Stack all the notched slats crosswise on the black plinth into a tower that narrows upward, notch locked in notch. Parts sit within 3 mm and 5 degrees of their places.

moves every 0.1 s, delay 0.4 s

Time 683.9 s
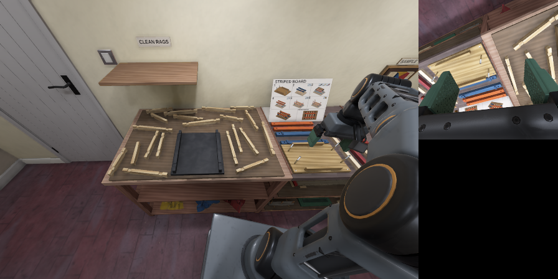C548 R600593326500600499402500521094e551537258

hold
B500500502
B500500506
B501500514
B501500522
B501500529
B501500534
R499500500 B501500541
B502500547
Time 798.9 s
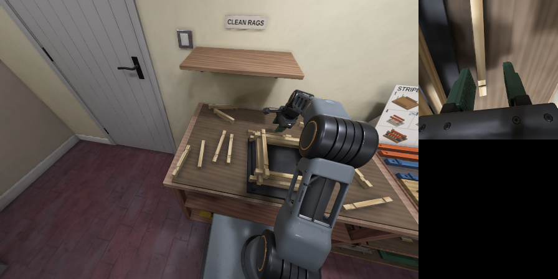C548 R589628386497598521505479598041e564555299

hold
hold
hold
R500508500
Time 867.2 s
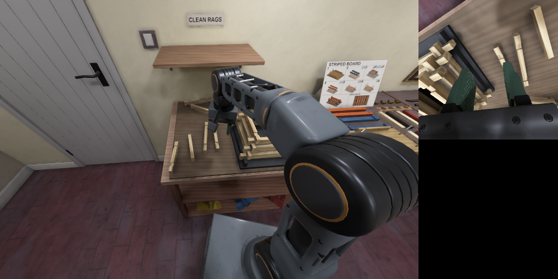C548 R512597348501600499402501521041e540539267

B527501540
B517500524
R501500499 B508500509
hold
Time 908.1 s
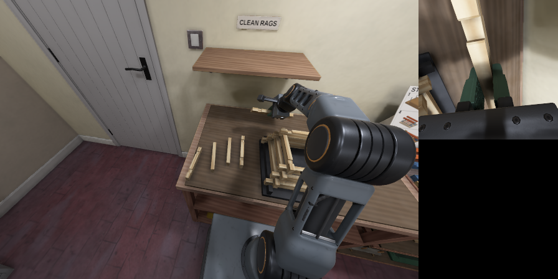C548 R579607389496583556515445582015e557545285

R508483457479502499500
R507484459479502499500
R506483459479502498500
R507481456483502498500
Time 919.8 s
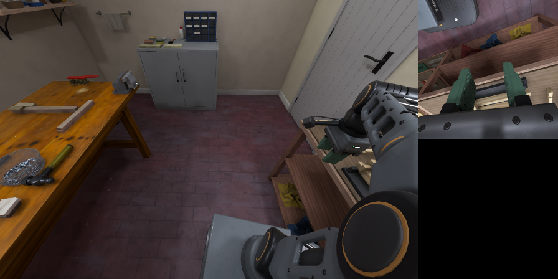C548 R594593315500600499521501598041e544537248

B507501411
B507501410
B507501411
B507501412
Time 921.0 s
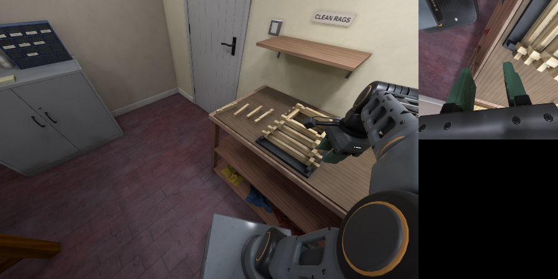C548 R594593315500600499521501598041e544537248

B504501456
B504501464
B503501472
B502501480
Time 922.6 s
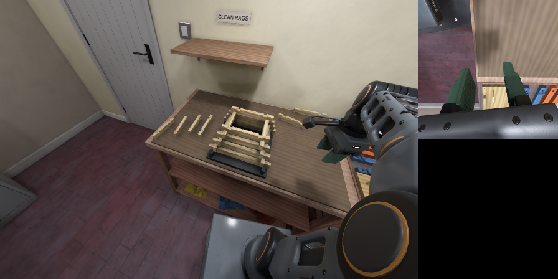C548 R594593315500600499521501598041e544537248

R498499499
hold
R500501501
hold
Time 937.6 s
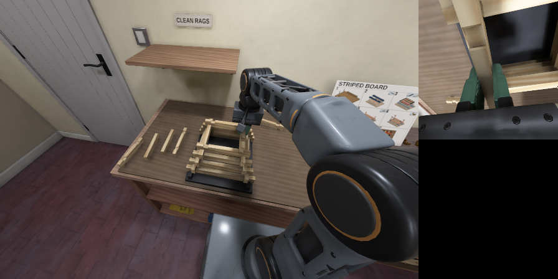C548 R533597346500600500402500522015e545538263

R501507500
R501513500
R501515500
R500513500
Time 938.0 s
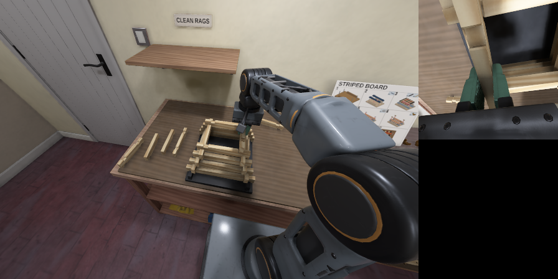C548 R533596346500600500402500521015e545538263

R500510500
R500508500
hold
hold
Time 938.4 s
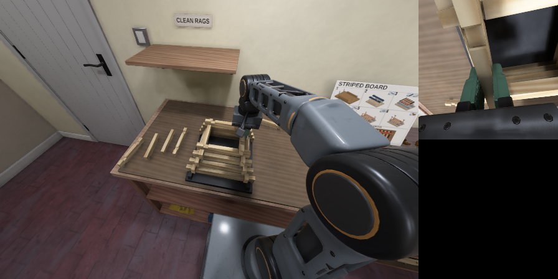C548 R533601346500600500402500522015e545538264

hold
R500501501500500500526
hold
hold
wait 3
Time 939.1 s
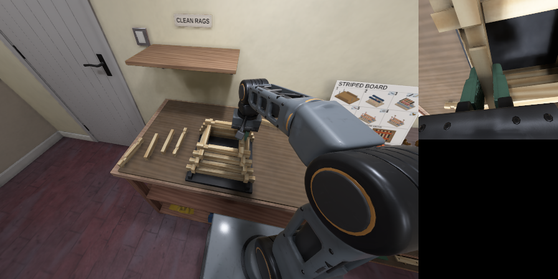C548 R533604346500600500402501522015e544538264

hold
hold
R499492500
R498479500
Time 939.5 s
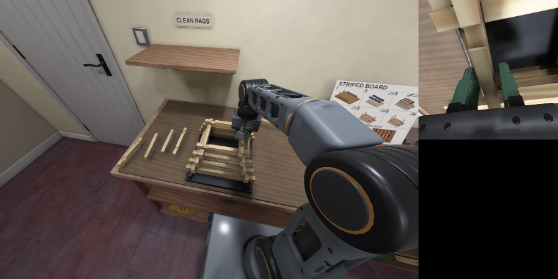C548 R533604346500600500402501521036e544538264

R488474502
R473478507
R459490511
R451501513
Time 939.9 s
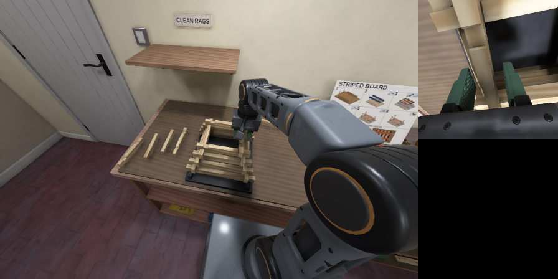C548 R533603346500600500402501522041e544538264

R448509514
R447512515
R448512517
R450512519
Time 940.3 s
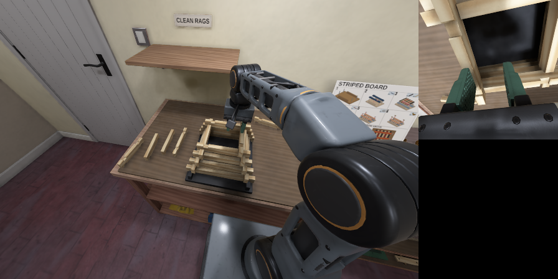C548 R523595349501600500402501522041e542538267

R450513522
R451514524500499501500
R452515525
R453517525
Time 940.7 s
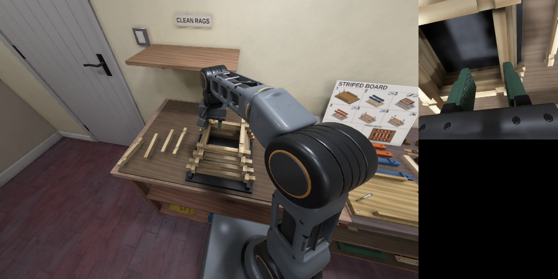C548 R502598355501600500402501522041e535542278

R456523523
R462532520
R471541516
R481548512
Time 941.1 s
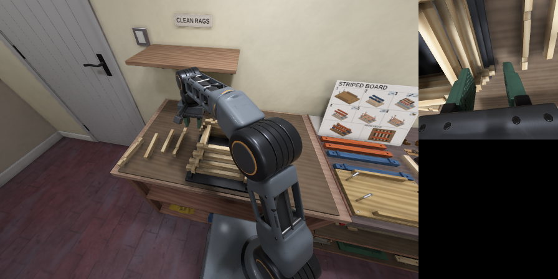C548 R481604364501600499402501521041e523552292

R489547507
R495541503
R498528501
R500512501
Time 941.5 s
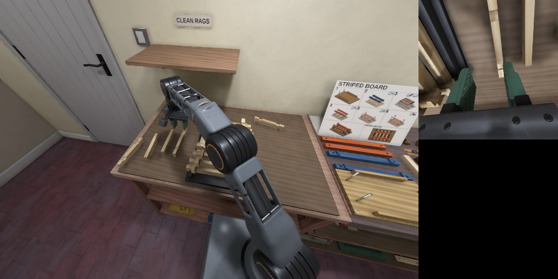C548 R465616373501600499402501521041e512568303

hold
hold
hold
hold
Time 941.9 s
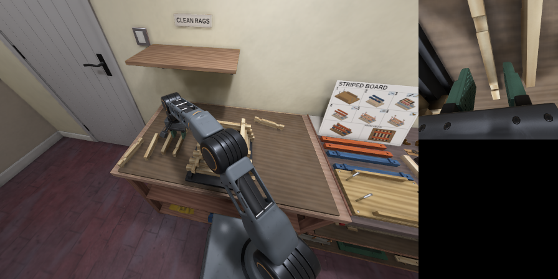C548 R462633374500600499402501521041e509573306

R500508500
R500517500
R500521500500501499500
R500519500
R500515500
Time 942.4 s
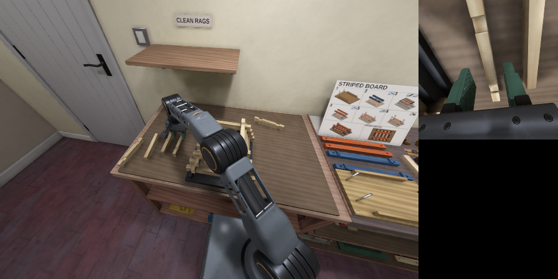C548 R461634375500600500402500521041e509573306

R500512500
R500507500
hold
hold
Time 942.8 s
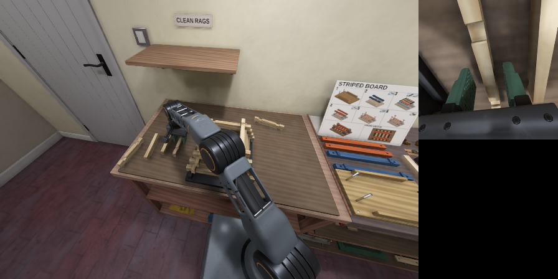C548 R461642375501600500402501521041e508575307

hold
hold
R500500500500500500460
hold
hold
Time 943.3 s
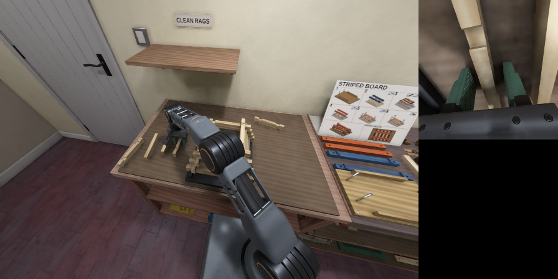C548 R461644375501600500402501521041e508576307

hold
hold
hold
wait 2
R501498500
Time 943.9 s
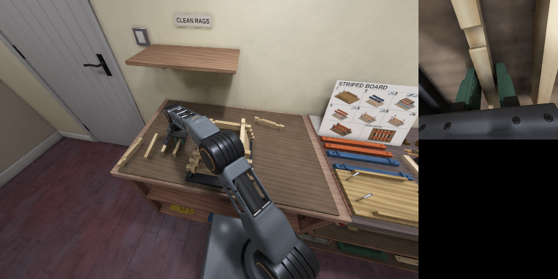C548 R461644375501600500402501521020e508576307

R501486500
R501471499
R501457499
R503450498
R505447497
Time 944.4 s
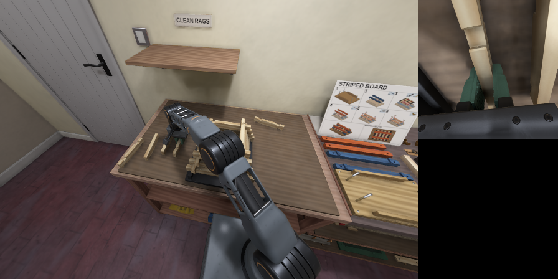C548 R462644375501600500402501521015e508576307

R509446495
R516449491
R525454487
R534463481
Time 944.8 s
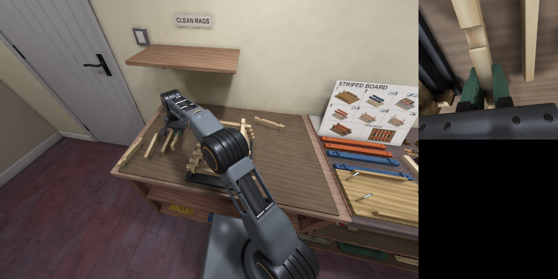C548 R462626374501600500402501521015e509572305

R541472477500499500500
R545478475
R547481474
R545483475
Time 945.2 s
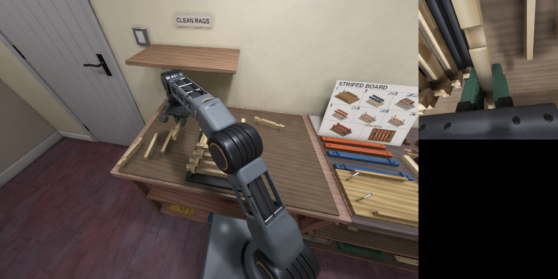C548 R470605370501600500402501522015e514563300

R541487477
R531498483
R521508489
R510509495
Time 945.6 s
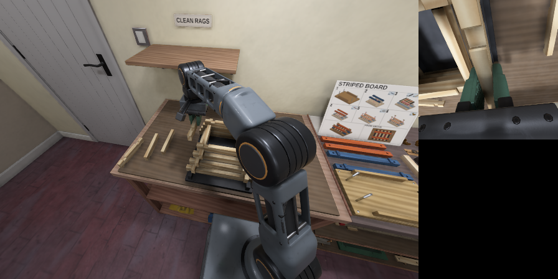C548 R489596359500600500402500521015e527548287

hold
R500500500
hold
hold
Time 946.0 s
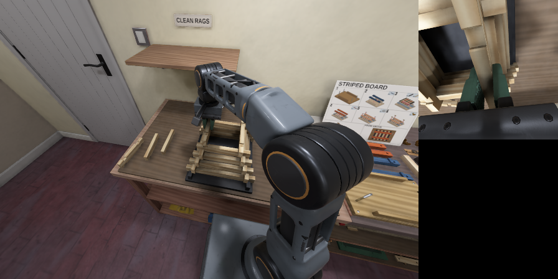C548 R501596353501600500402501521015e535542276

hold
R500500501
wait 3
R500506500
R499513500
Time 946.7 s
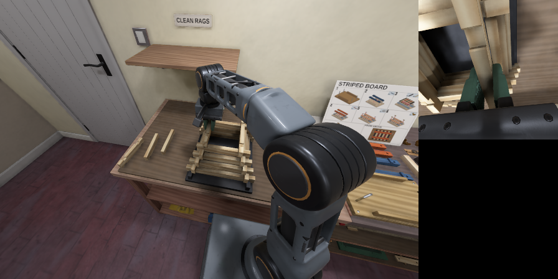C548 R501597353501600500402501521015e535542276

R499515500
R500513500
R500510500
R500508500
R500505499
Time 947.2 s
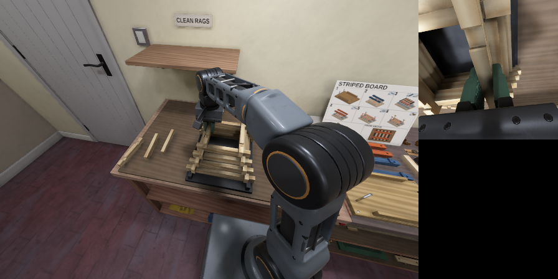C548 R501600353501600500402501521015e535542276

hold
hold
R500500500
hold
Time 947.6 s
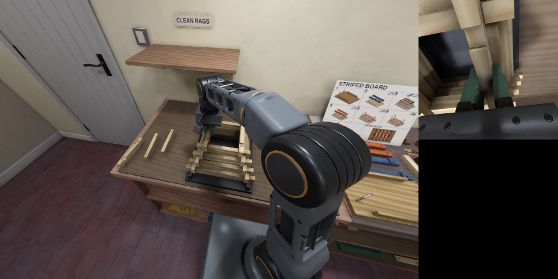C548 R501604353501600500402501521015e535542277

hold
hold
R500500500500500500512
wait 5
R500499500
R501489501
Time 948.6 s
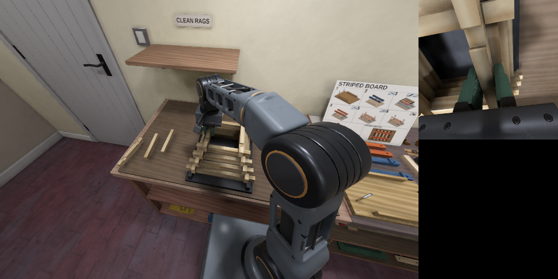C548 R501604353501600500402501521024e535542277

R503476501
R509464504500497500500
R517458508501492500500
R530466516502488499500
R541482521502485498500
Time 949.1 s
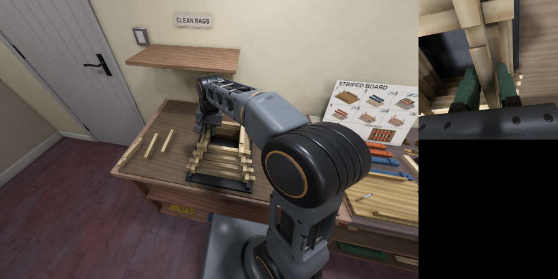C548 R501603353501600500402501521027e535542277

R547498525501483498500
R549506526502483498500
R549510526502483498500
R550511526502483497500
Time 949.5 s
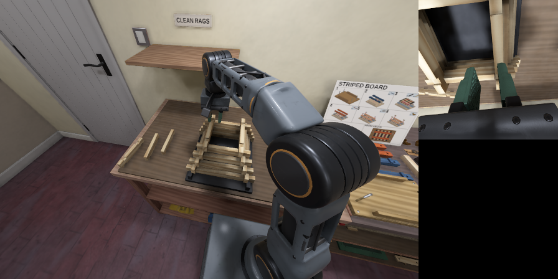C548 R508587356501600501401501511027e537542277

R549511527502483497500
R549511527502483497500
R548512528502483497500
R547513529502483497500
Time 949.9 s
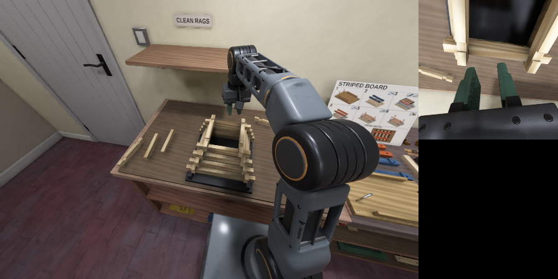C548 R528588367503600504401503486027e541543282

R545514530502483497500
R545515532502483497500
R544516533502483497500
R544517534502483496500
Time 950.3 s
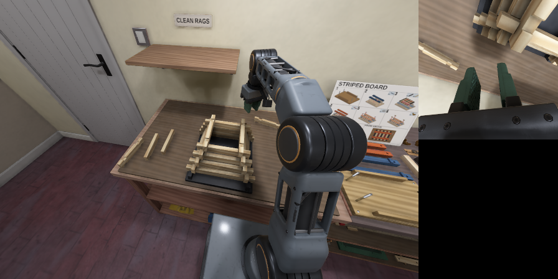C548 R548593378505600507407507463027e546547290

R542519534501483496500
R541521534501483496500
R535530529502483496500
R528540523502483496500
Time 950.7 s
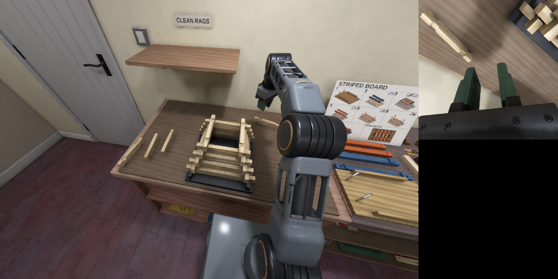C548 R567599391506599510420511441027e553556302

R520547518501485497500
R514550515501489497500
R508545510501493498500
R504537505
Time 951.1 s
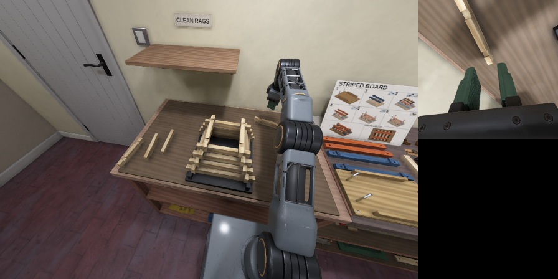C548 R583608404508599514437516424027e561575316

R501523502
hold
R500500500
hold
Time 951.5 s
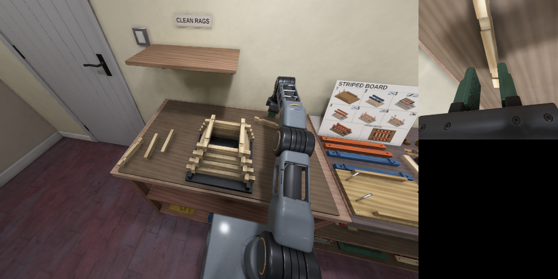C548 R590628410509598516452519414027e565584321

R500501500
R499506500
R499514501
R500519502
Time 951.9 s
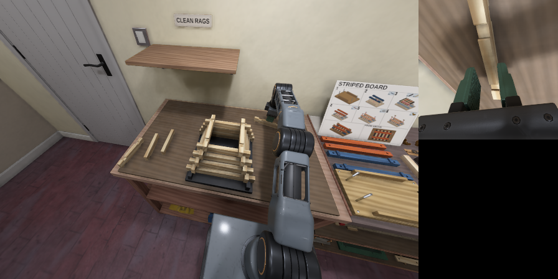C548 R590633411509598516452519414027e565585321

R501518502
R501515502
R501513502
R501508501
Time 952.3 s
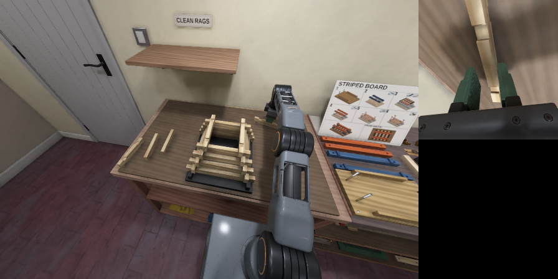C548 R590636411509598516452519414027e565585321

hold
hold
hold
R500500500500500500473
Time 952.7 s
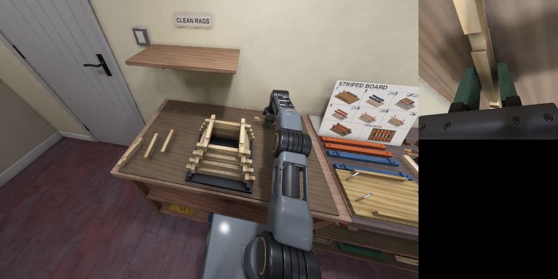C548 R591643412509598516452519414027e565588322

hold
hold
hold
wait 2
R500499500
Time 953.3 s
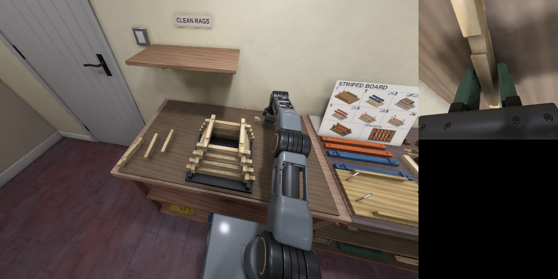C548 R591644412509598516452519414026e565588322

R499489500
R498475499
R492463493499499500500
R485458486498497501500
R476458479498496501500
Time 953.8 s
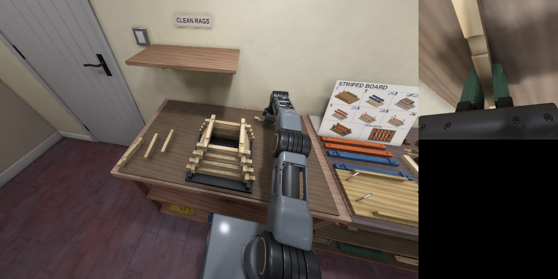C548 R591644412509598516452519414015e565588322

R469462474497496501500
R465465471497496501500
R465466471497495501500
R465467471497495501500
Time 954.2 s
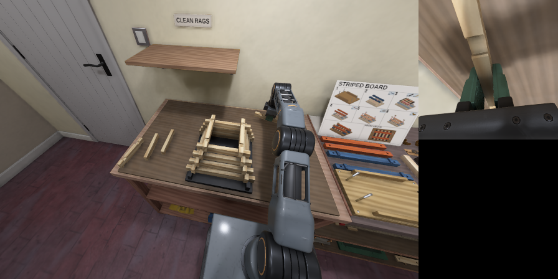C548 R587630409509598515454518413015e563581319

R463467471496495501500
R462469472496496502500
R460470472497496502500
R459472473497496501500
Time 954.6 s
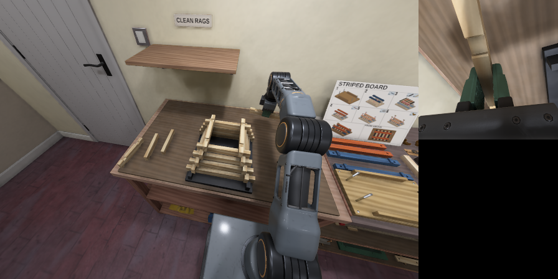C548 R574615398507599513459515410015e556563308

R457473474497495501500
R456475475497495501500
R455476475497496501500
R454476475497496501500
